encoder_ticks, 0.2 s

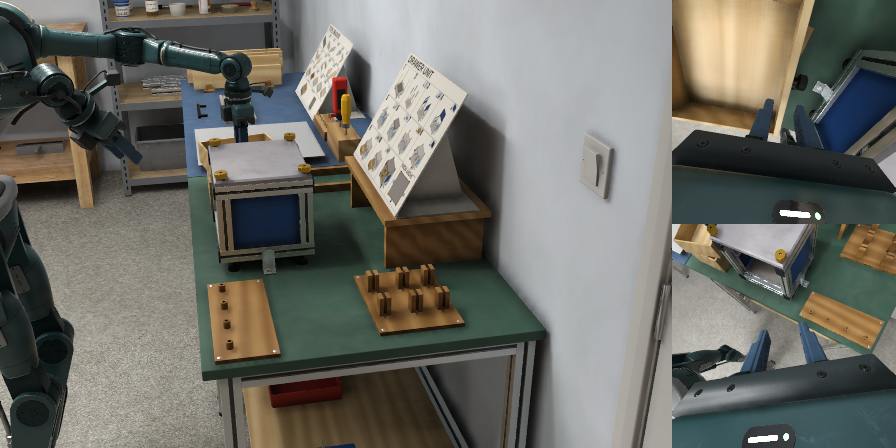R joints 66 109 -63 135 109 -49 -16, 353 -322 1151, 49 41 -77, 64 -77 0, 41. L joints 80 20 -86 54 81 -85 46, 601 162 988, 0 0 -100, 20 -98 0, 30. Torso joints 504. Base. Camera 476 -1816 1641, 17 90 -41, 98 -19 -2
2800,3292,1327,3585,3285,1496,1861,41,2953,2273,1072,2666,2975,1085,2575,30,504,0,0,2048

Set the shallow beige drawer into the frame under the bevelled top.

2800,3292,1328,3585,3285,1495,1861,41,2926,2261,1069,2639,2963,1111,2561,30,504,0,0,2048
